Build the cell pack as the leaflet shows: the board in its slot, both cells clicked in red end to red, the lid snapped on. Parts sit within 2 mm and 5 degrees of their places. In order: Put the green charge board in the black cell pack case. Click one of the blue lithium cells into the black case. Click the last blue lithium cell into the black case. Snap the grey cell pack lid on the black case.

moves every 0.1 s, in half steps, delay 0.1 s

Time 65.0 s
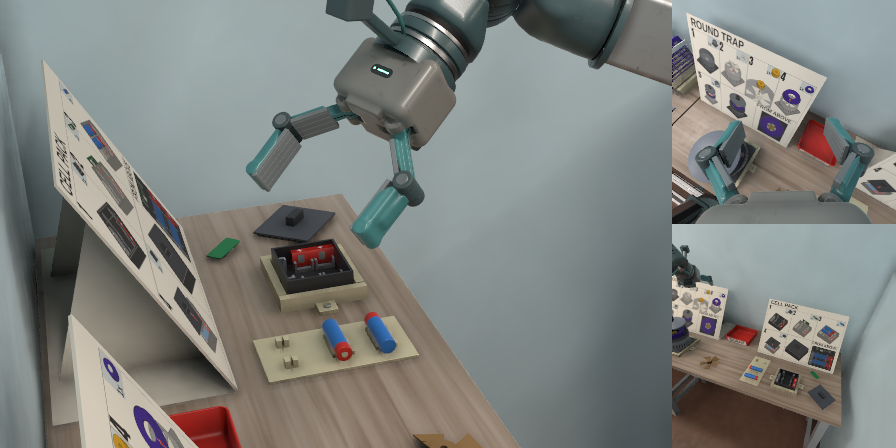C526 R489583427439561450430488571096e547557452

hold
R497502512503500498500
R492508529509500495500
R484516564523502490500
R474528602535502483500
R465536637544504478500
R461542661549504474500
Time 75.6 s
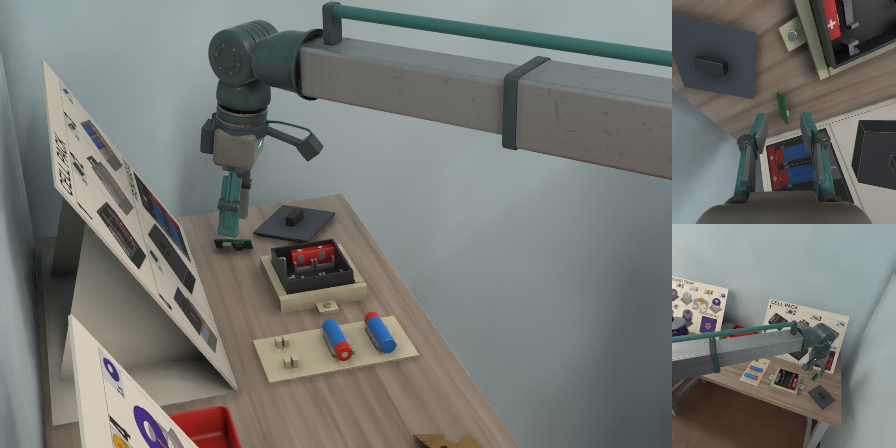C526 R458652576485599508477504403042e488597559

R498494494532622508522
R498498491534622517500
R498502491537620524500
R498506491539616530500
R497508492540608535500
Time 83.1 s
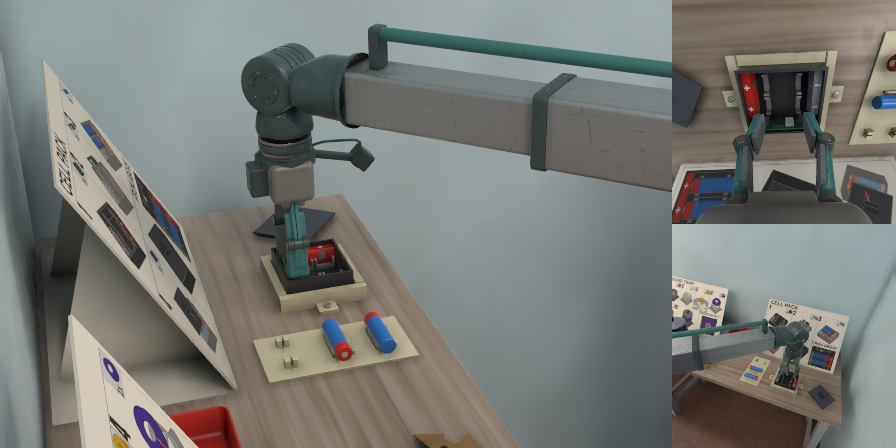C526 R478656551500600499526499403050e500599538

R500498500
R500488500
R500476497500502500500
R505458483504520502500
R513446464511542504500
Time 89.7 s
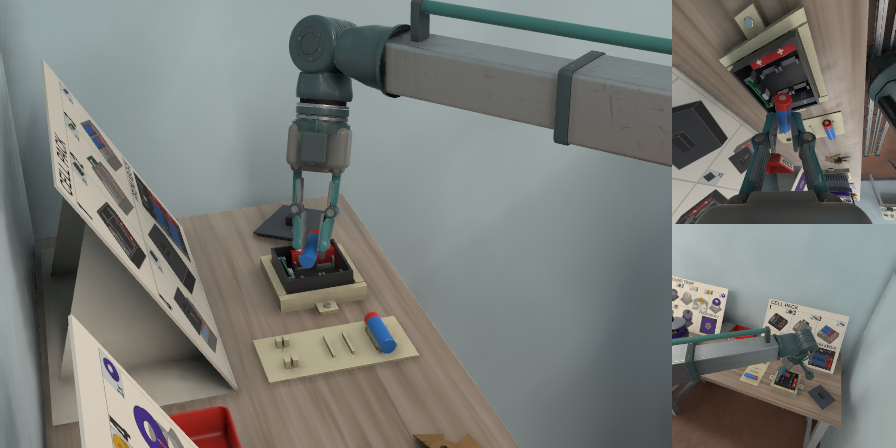C526 R485647548488593464599510491017e512595552

R495522522493450523500
R499520511
R500514503
hold
hold
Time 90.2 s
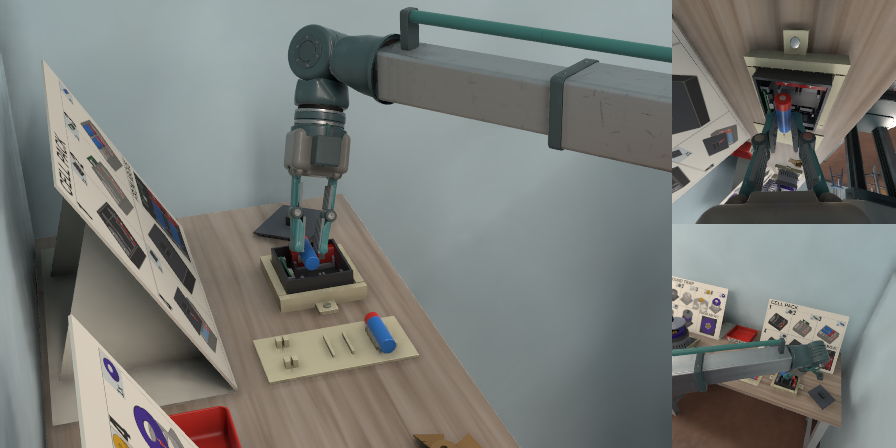C526 R484651552488589455594525525017e510601562

hold
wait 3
R500504500499498498500
R500510500497498500500
R500520500
R500526500
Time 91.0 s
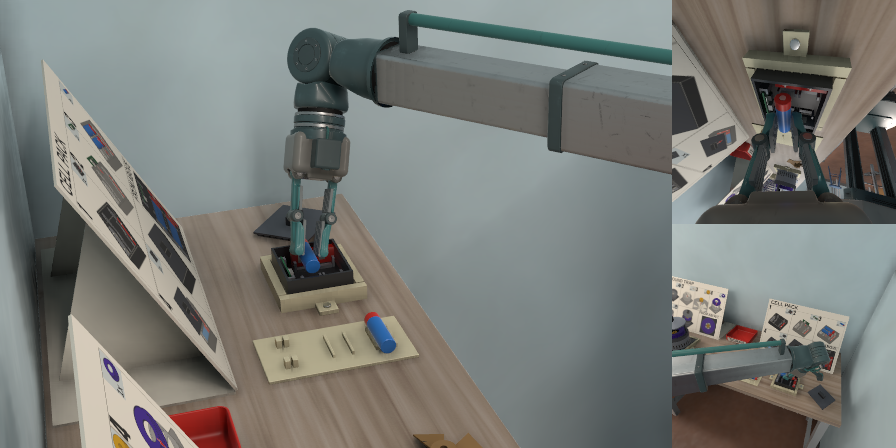C526 R484653552488588455593525525017e510601562

R500528500
R500530500
R500526500
R500526500
hold
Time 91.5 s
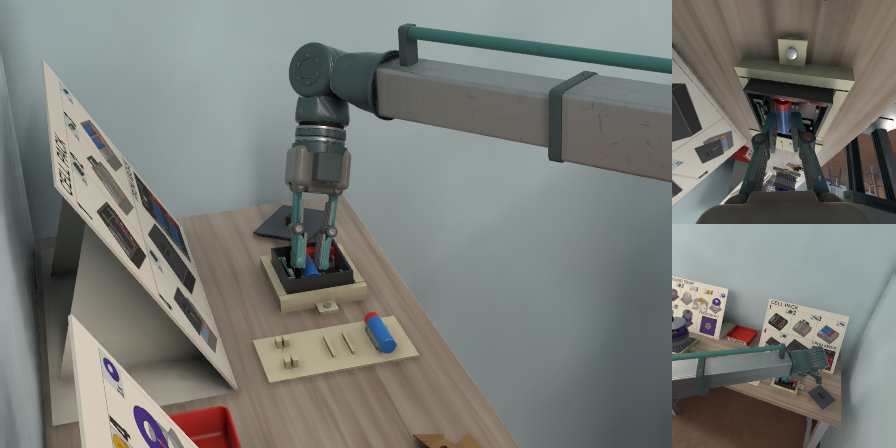C526 R484657552488588454593526525017e510606562

hold
R500510500
R500504500
R500502500
R500502500500500500510
R500502500500500500505
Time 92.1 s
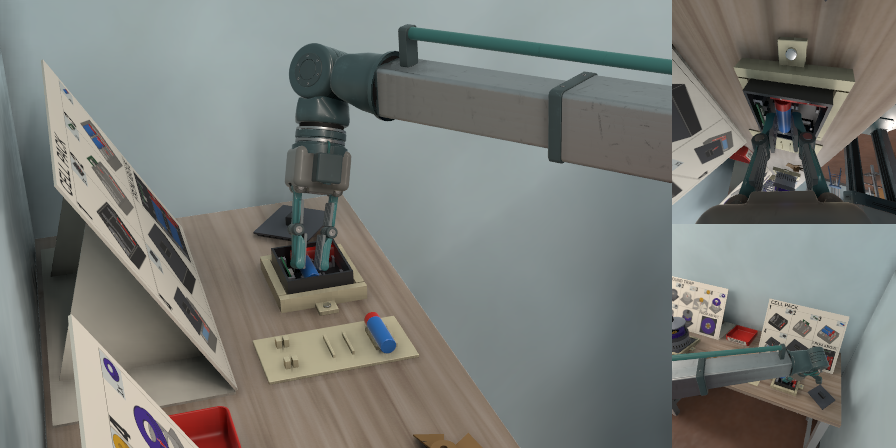C526 R484657552488588454593526525017e510606562

hold
hold
R500498500
R501488502
R507476499502500499500
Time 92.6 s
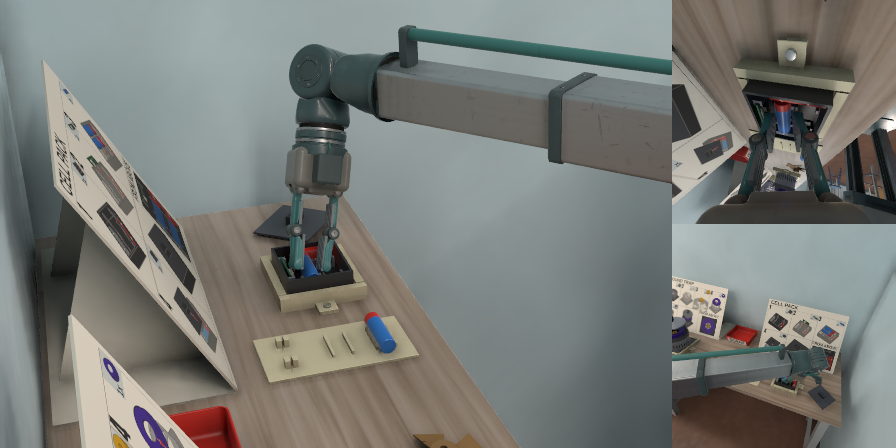C526 R484657552488588454593526525022e510606562

R520458484514500499500
R534446463530502499500
R548450429553506499500
R557460401573510499509
R564478381588510499500
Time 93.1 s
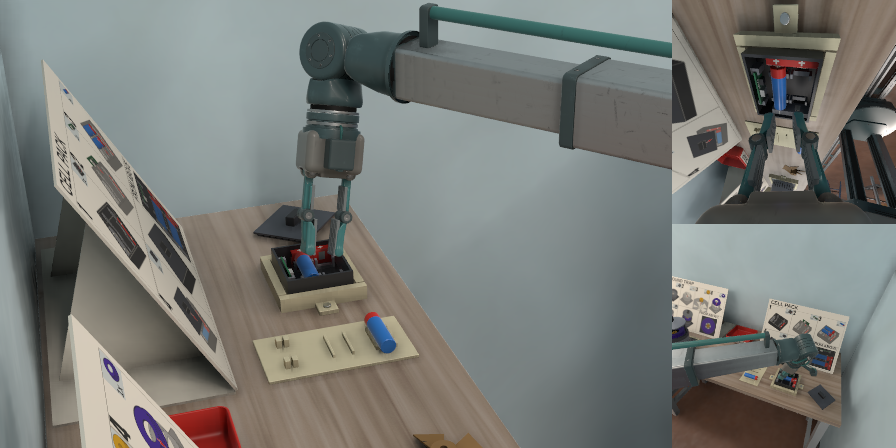C526 R490648544488596475594519528022e517594543

R565488372595512501500
R563500376594510503500
R554512388587510503500
R542522414565506502500
R528530442545504502500
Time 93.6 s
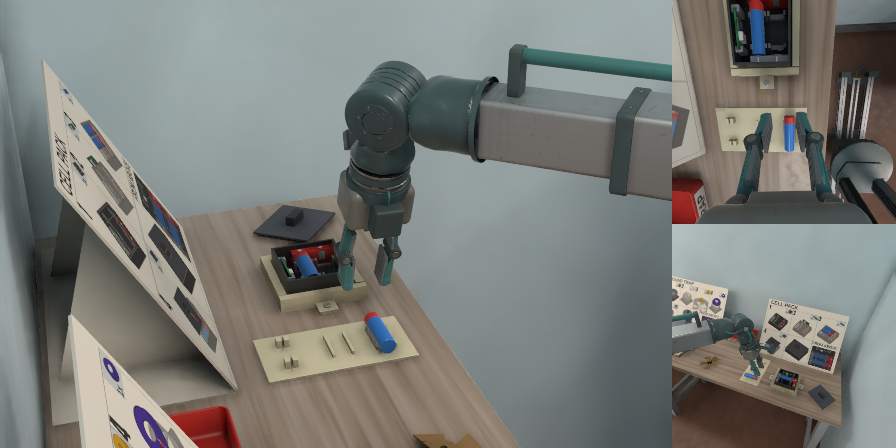C526 R501648522488594530596504528031e530594499

R515528470524502501500
R507526487
hold
R502510499
hold
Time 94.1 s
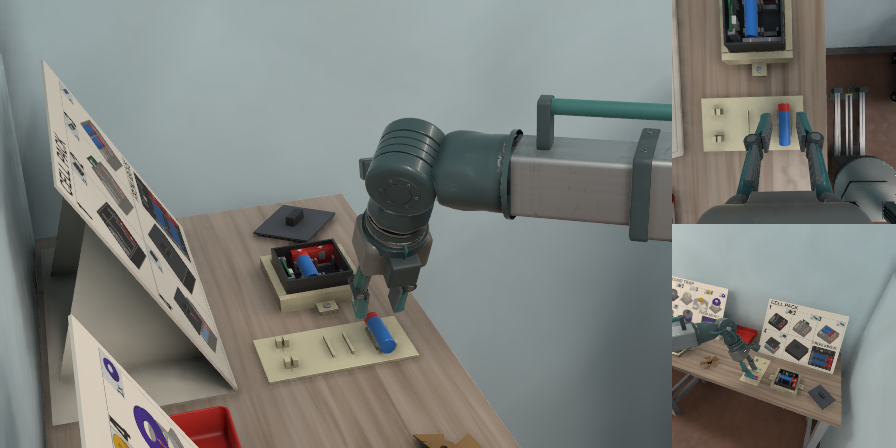C526 R504653517487589544596500527031e535602483

hold
hold
R500500500
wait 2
R499506498
R499514498
R499524498
R499530498
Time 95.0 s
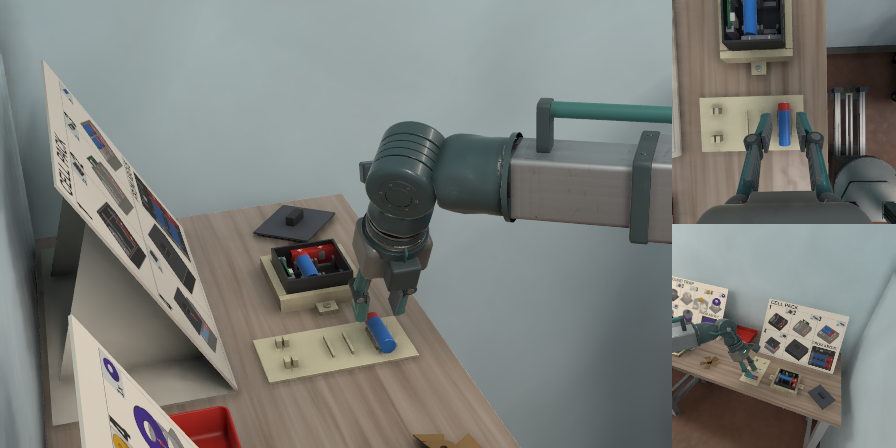C526 R504654517487589544596500527031e535603483

R500526500502502499500
R500520500
R500512500
R500506500500500500500
hold
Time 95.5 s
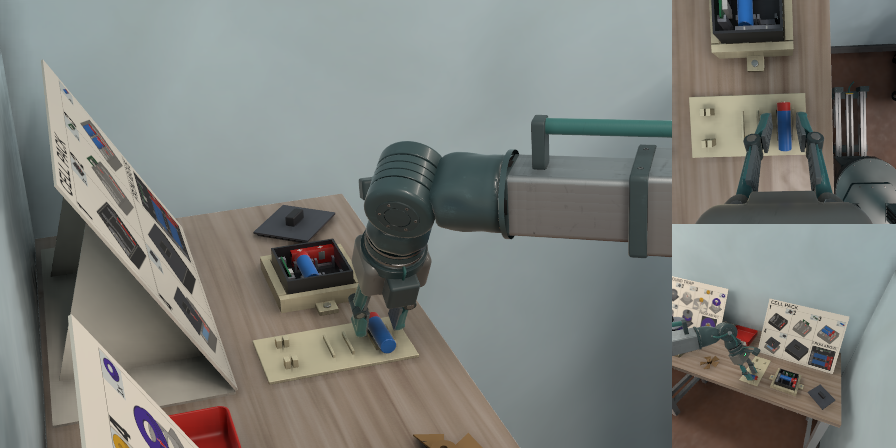C526 R504659517488589545596500526031e534607482

R500500500500500500478
hold
hold
hold
hold
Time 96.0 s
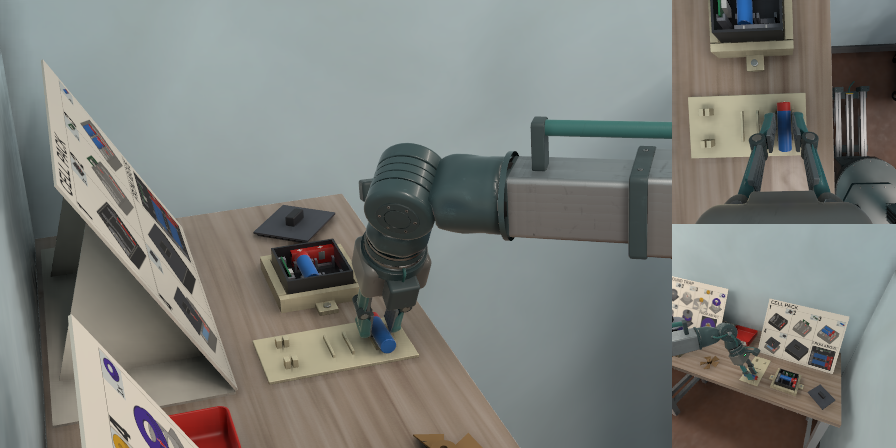C526 R504659517488589545597499526017e534607482

hold
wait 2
R500490500
R498476501
R496450514500500497500
R488432533501500494500
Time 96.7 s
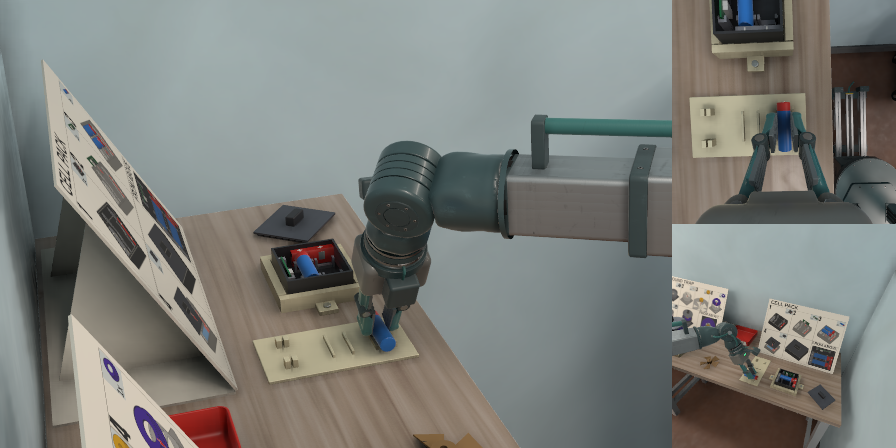C526 R504658517488589545596500526017e534606482

R472432565503500488500
R459446596505500483500
R449468622507500479500
R443486634507500477500
R446500632507500477500
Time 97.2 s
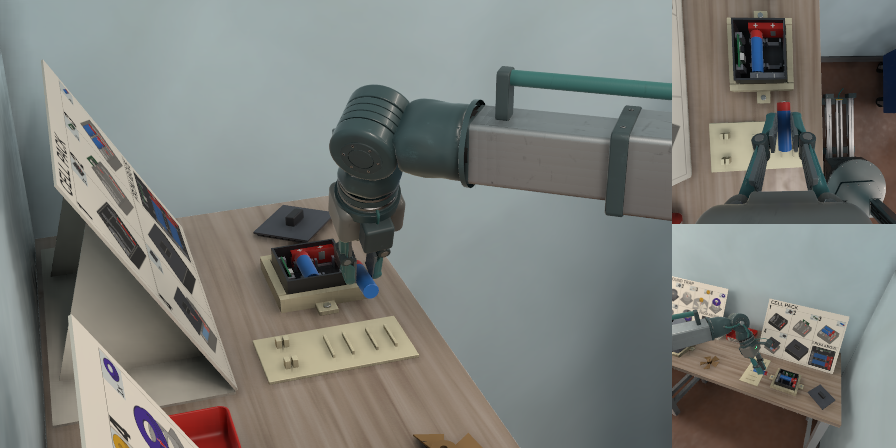C526 R498647529495588546596492526017e524597493

R450510621507500477500
R462520594506500482500
R474526567504500486500
R486526537
R494520518
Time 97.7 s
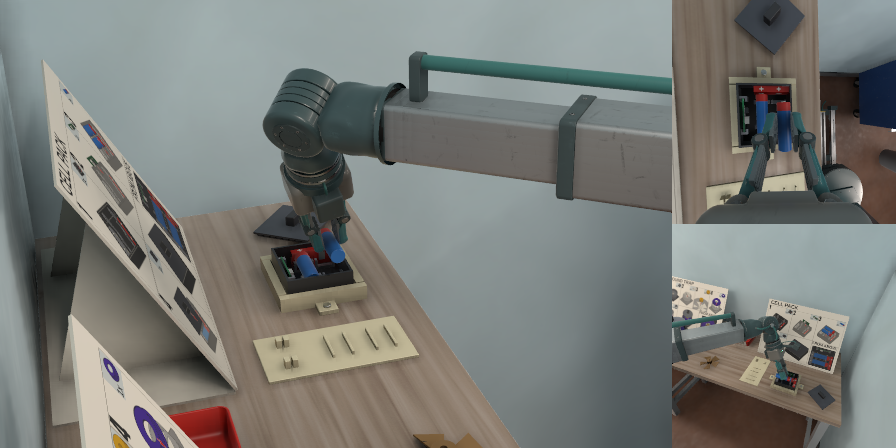C526 R489649551508586550594477526017e507599512

R498512507
R498506501
hold
hold
hold
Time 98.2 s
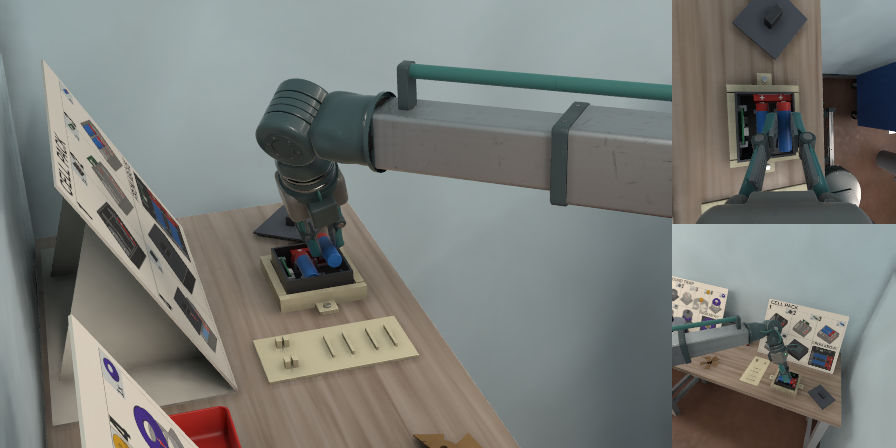C526 R488651554509586550594475526017e506602514

R500500500
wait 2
R500506500
R500510500498502501500
R500514500
R501512502
R501510502
R500506500499500498510
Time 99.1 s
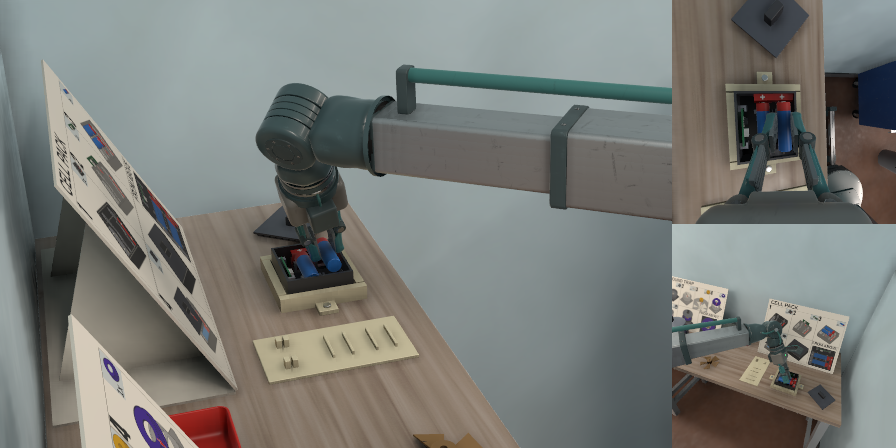C526 R488653554509586550594476525017e506603514

R500502500499500498504
hold
hold
R500500500500500503500
R500498500498500507500
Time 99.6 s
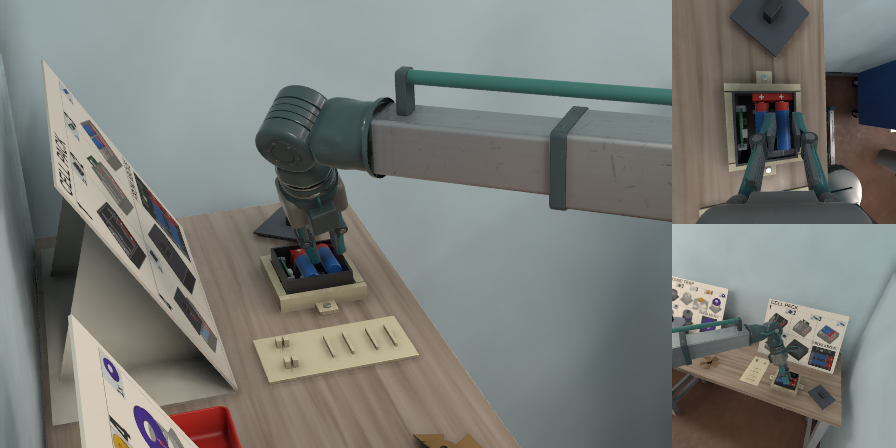C526 R488654554509587549594476525021e505604515

R501494502498500514500
R502488503494500525500
R504482505493500533500
R504482505492500535500
R504486505495500529500
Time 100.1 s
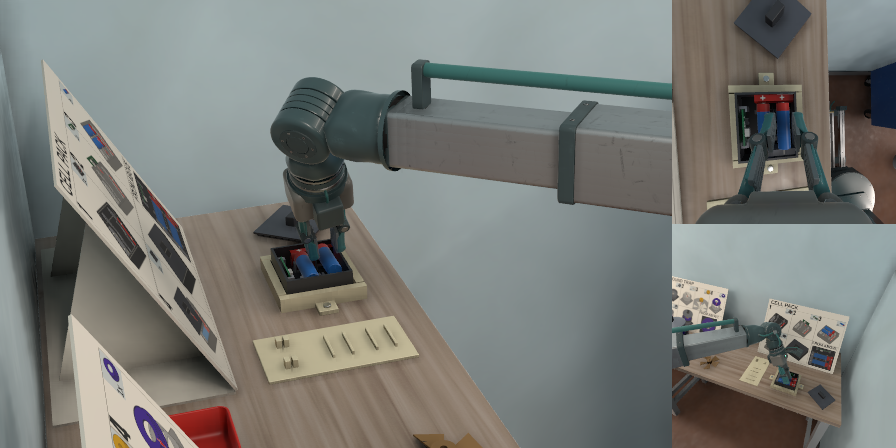C526 R489652554500588547596487525021e511602516

R501490502496500518500
hold
hold
R501500502500500503479
hold
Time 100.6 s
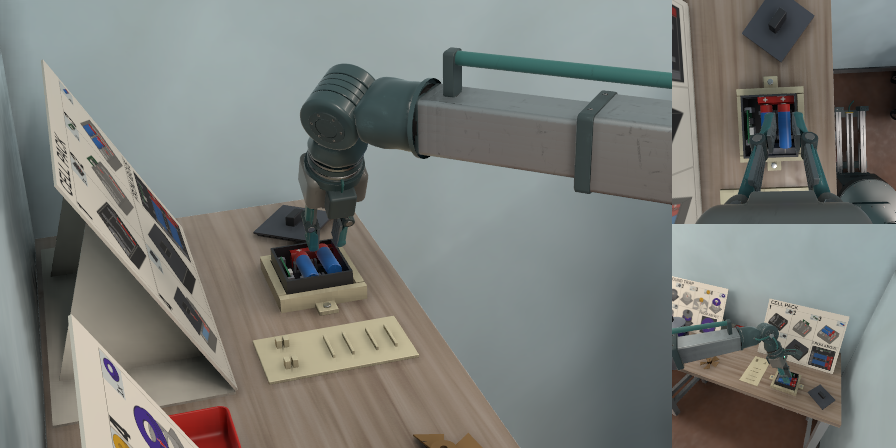C526 R489650555489589545597500525021e517600517

R501500502500500500500
R500500500
hold
hold
hold
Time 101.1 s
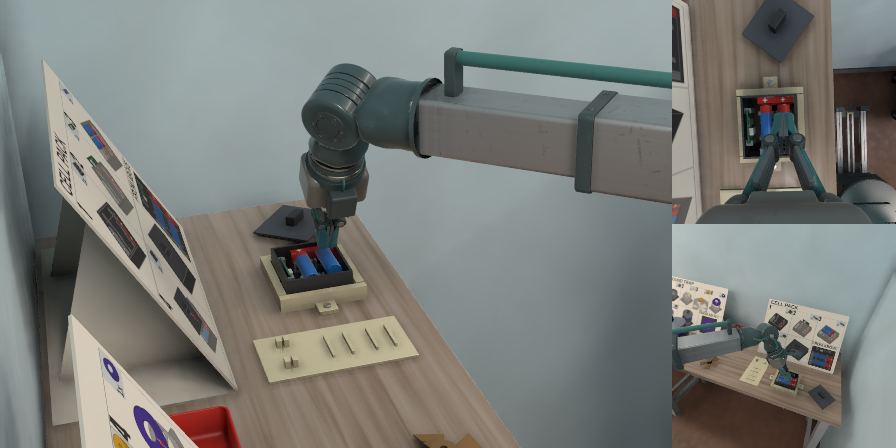C526 R489650555488589545597500525000e518600517

R500504500
R500508500
R500514500
R500520500
R500524500
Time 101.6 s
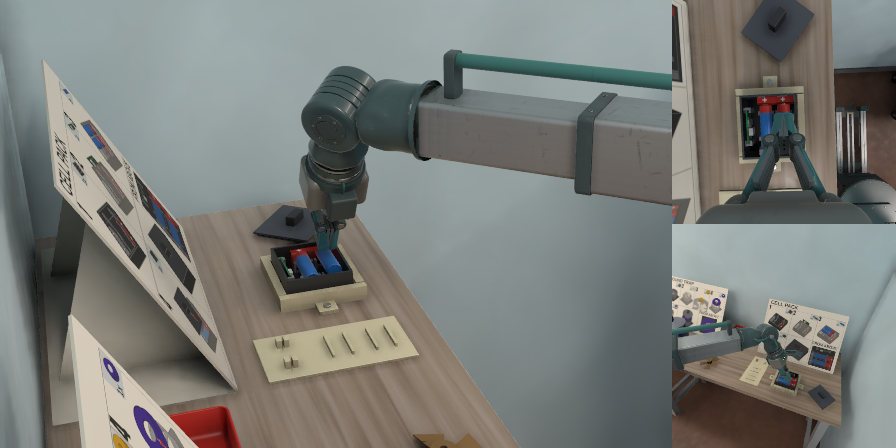C526 R489651555488589545597500526000e518601517

R500524500
R500524500
R498522501
R498520501
hold
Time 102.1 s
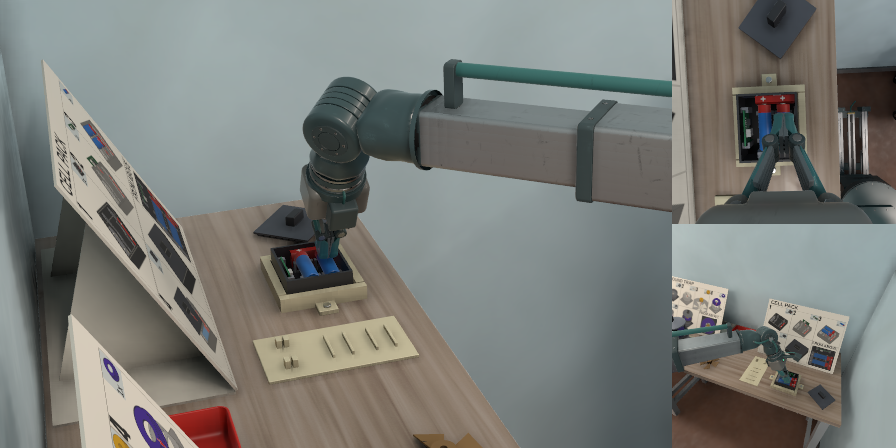C526 R489654555488588545597500526000e518603517

hold
R500504500
R498490504
R495466517497508500500
R489442537497518500500
R479440570499538498500
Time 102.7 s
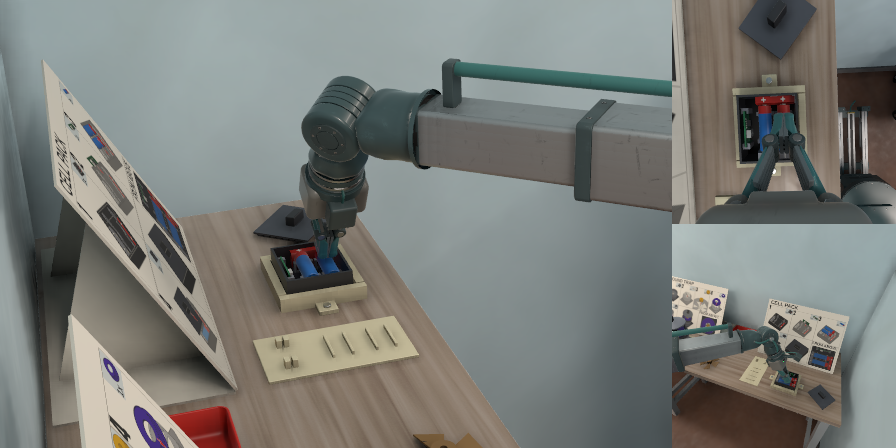C526 R489653555489589545597500525000e517602517

R469456603499554498500
R459482629502566499500
R456500642504572499531
R458514635509570498500
R463526621510562497500
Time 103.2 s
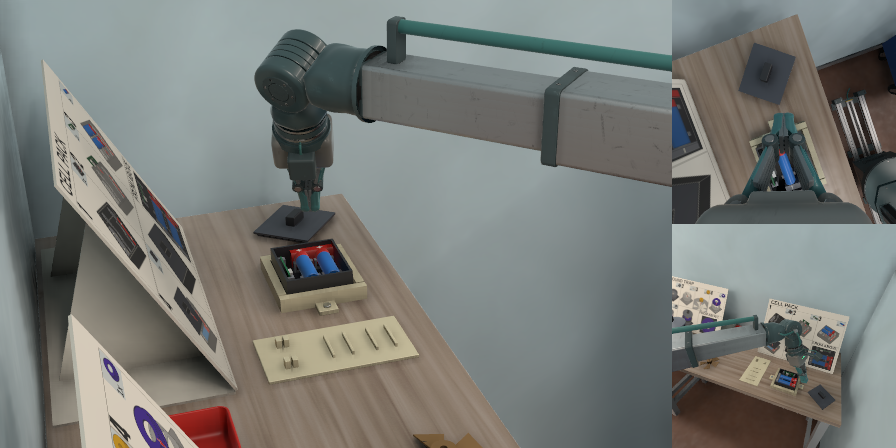C526 R483645574505589546600500491000e502595535

R474534589509546498500
R483538559507532499500
R492534532
R496526514
R498516504
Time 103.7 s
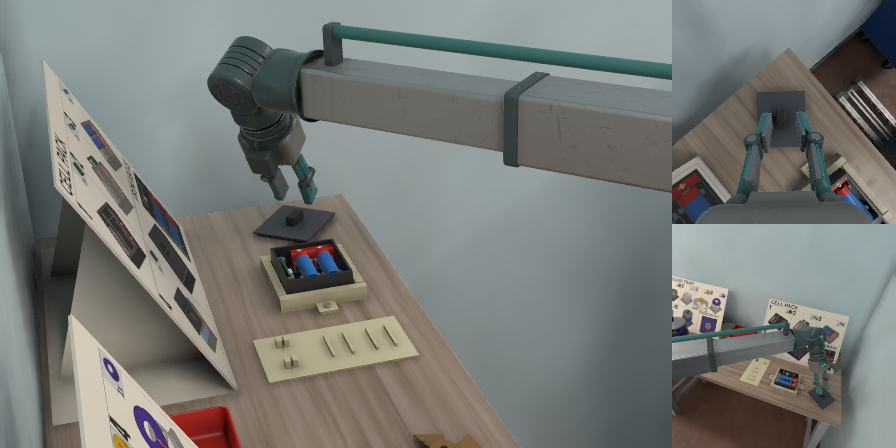C526 R478652592520586546592500460031e487602552

hold
hold
hold
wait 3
R498506501
R500514503
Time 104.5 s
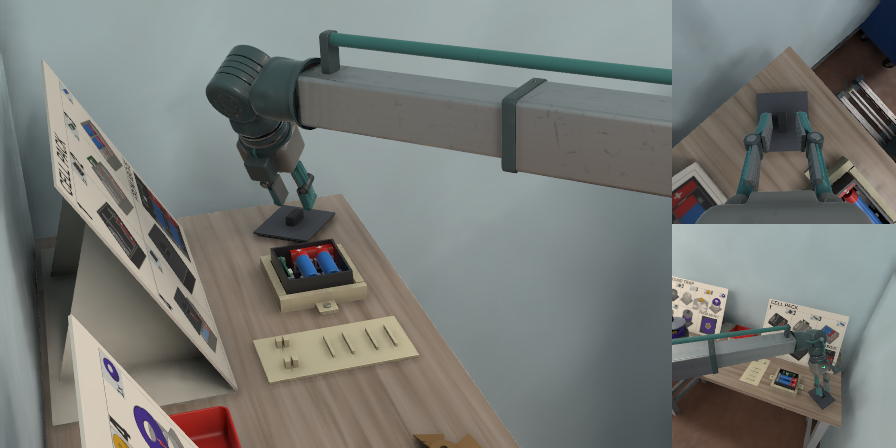C526 R478654592520586546591500459031e487604552

R498524504500498500500
R498530504
R497528502
R498520501
hold
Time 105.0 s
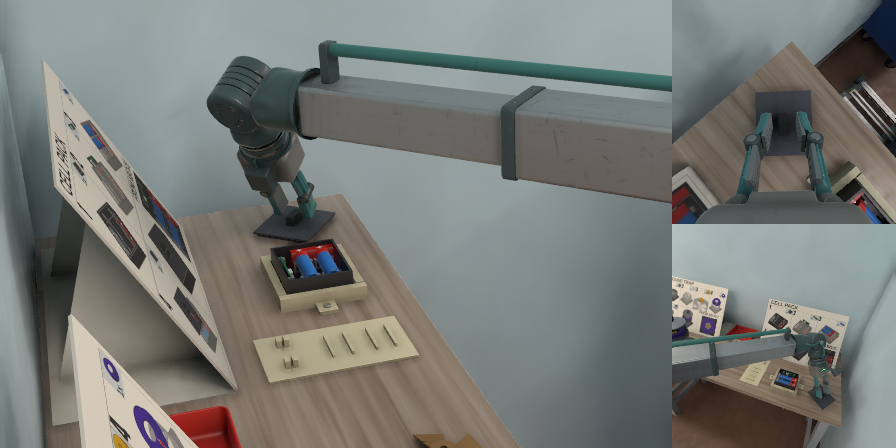C526 R477658593520586547592500460031e487608553

R500504500
hold
R500502500500500500476
hold
hold
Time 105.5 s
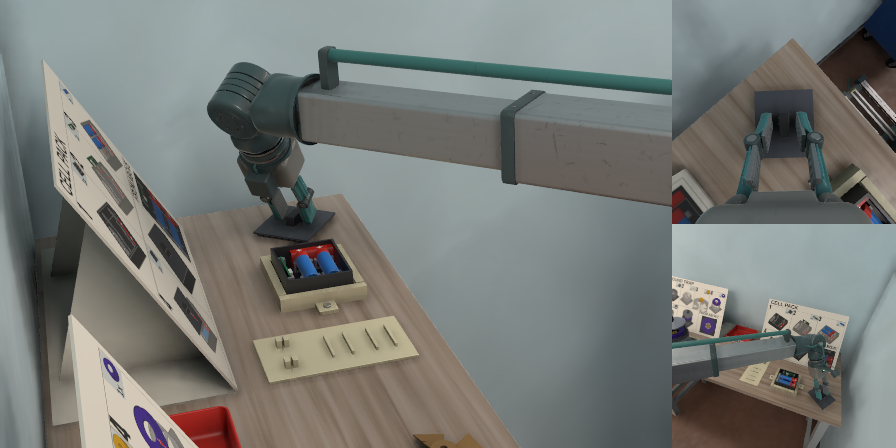C526 R477659593520586547592500460029e487609553

hold
hold
hold
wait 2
R500488500
R500474497
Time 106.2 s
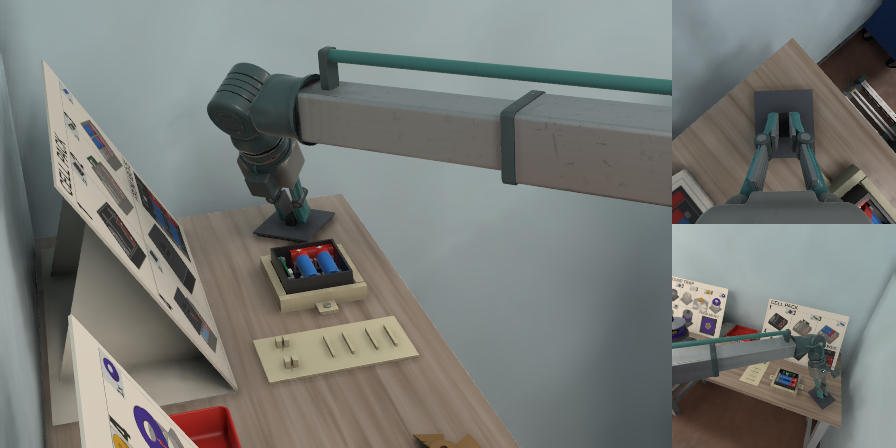C526 R477659593520586547592500460013e487609553

R503450485500492500500
R506432465497484500500
R512432432496468501500
R519442398496454501500
R524462372497440502500
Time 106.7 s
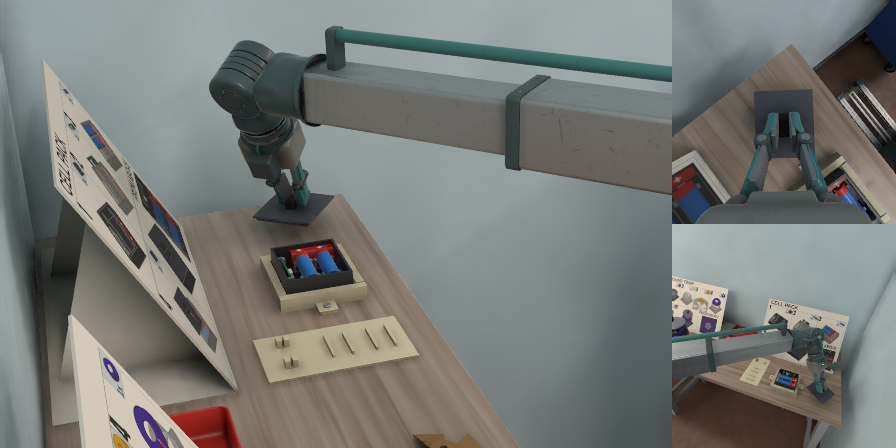C526 R478650589517587547594500467013e489601548

R527478356498434501500
R527492356501434502500
R524502369504438502500
R518510394504450502500
R515516422503462500500
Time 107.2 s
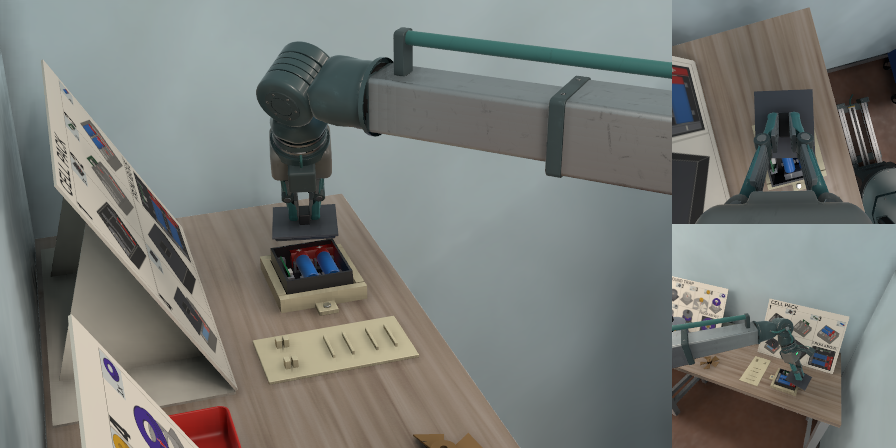C526 R483645562495587549600501508013e507596522

R508518453503478500500
R504518476
R501514492500496500500
hold
hold
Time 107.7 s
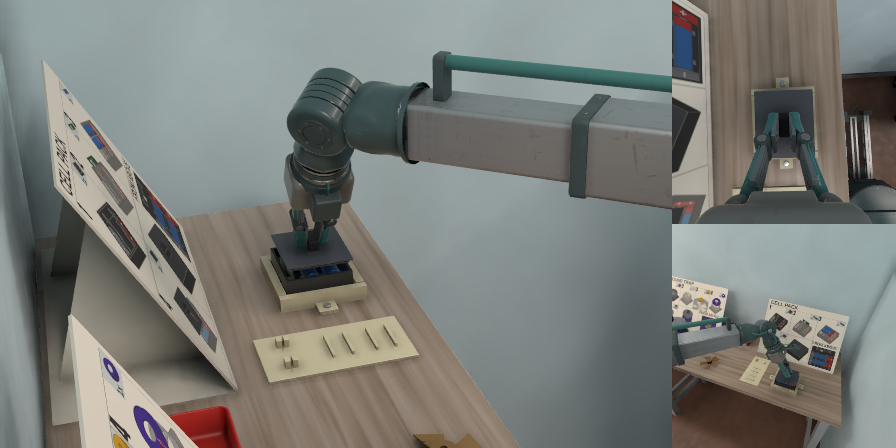C526 R485649552487586549597501525013e514599512

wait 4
R500502500
R499504498
R499508498502500499500
R499510498503498500500
R499514498
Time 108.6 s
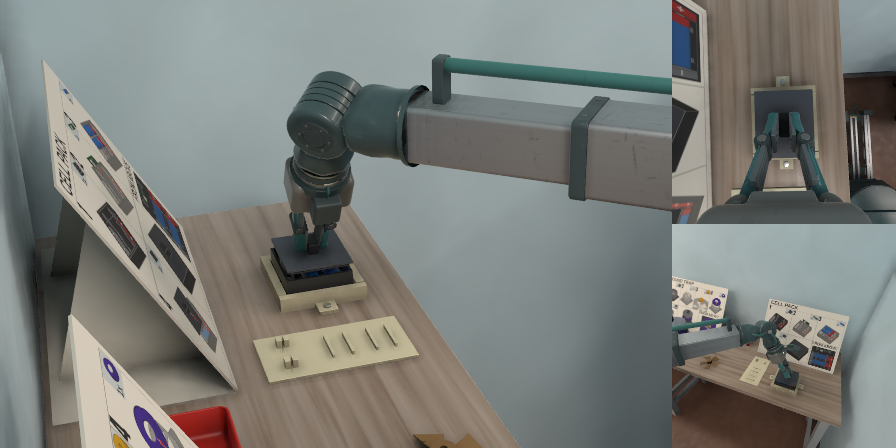C526 R484650552487586549597500525013e514600512

R499518498
R500520500
R500522500
R500520500
R500522500
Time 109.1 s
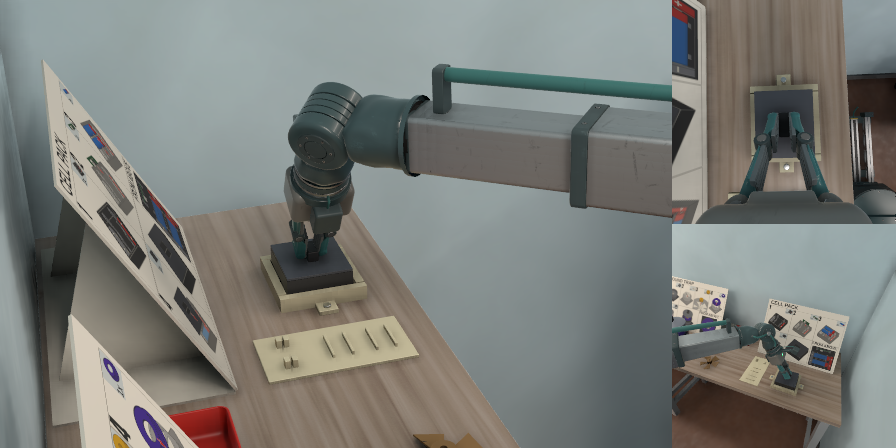C526 R484652552486585550597501526013e514603512

R500522500
hold
hold
R500512500
R500502500
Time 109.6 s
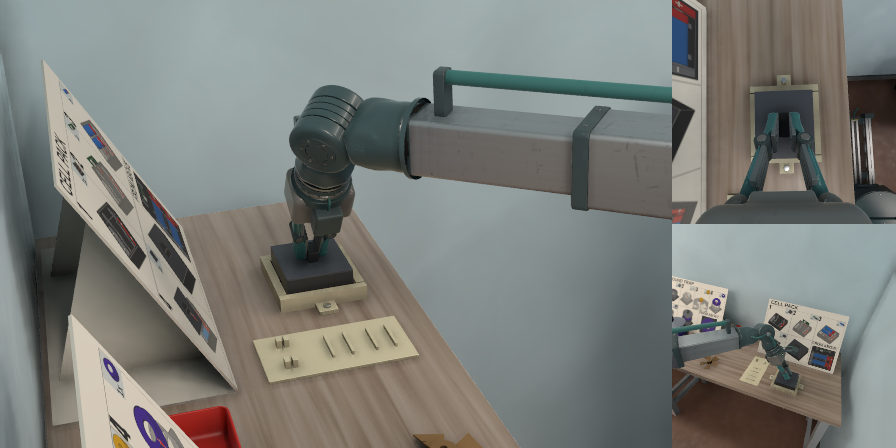C526 R484652552486585551596501526013e514603512

hold
R500502500498500497511
hold
hold
R500500500
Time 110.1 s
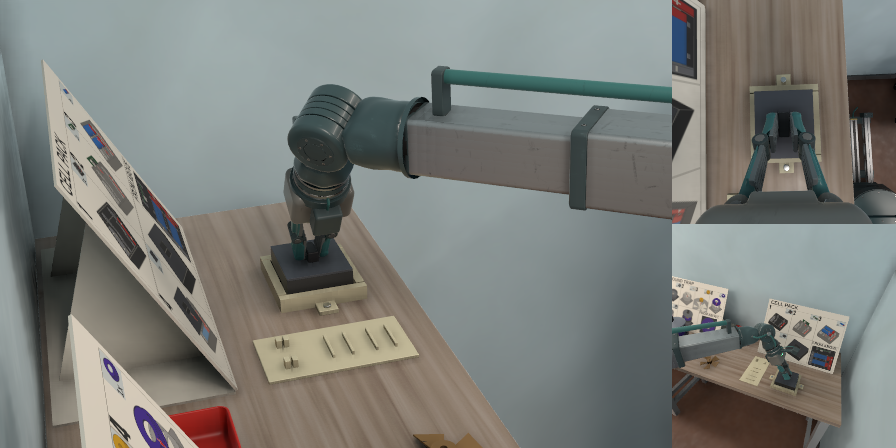C526 R484652552487585550596500526024e514603512

R500498500498500501540
R500488500500500500540
R500472500500500500540
R504444499500500500540
R511418494500500500540
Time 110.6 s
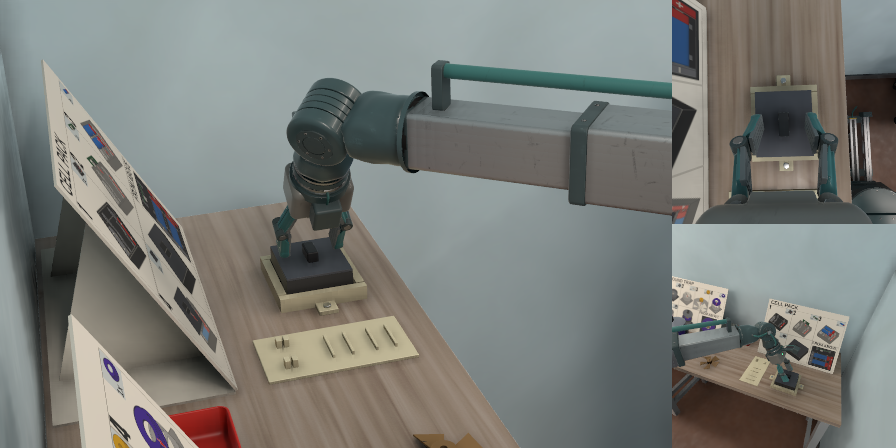C526 R484650552487586550597500526061e514601512

R524396489500500500528
R539388479
R555388472
R562396469
R556416471
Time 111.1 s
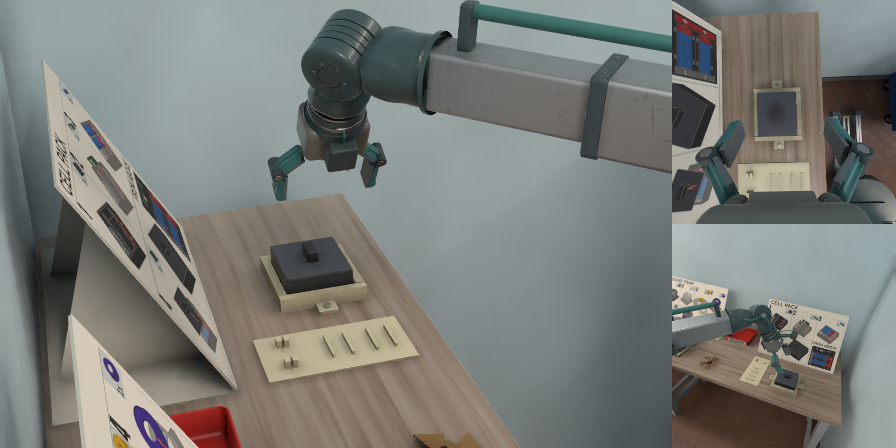C526 R491630549487586550596500526095e519585509

R544440478
R526464487
hold
hold
hold
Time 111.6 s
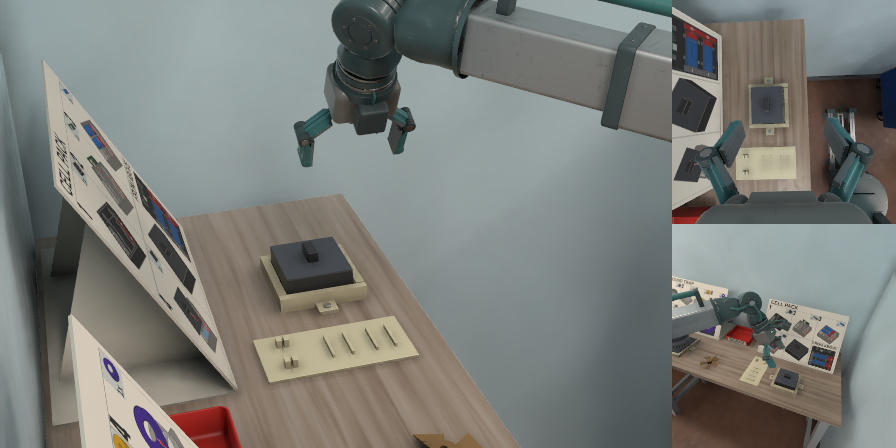C526 R498620545487586550596500526095e527575505

hold
hold
hold
hold
hold
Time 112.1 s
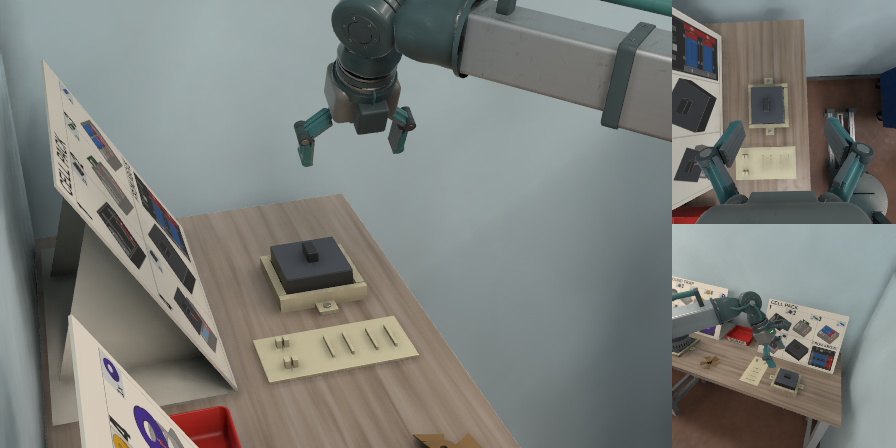C526 R498620545487586550596500526095e527575505

hold
hold
hold
hold
hold
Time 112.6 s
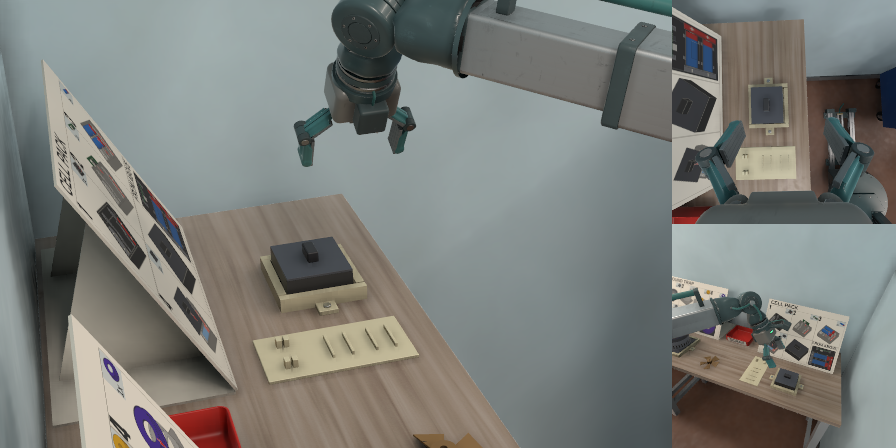C526 R498620545487586550596500526095e527575505

done
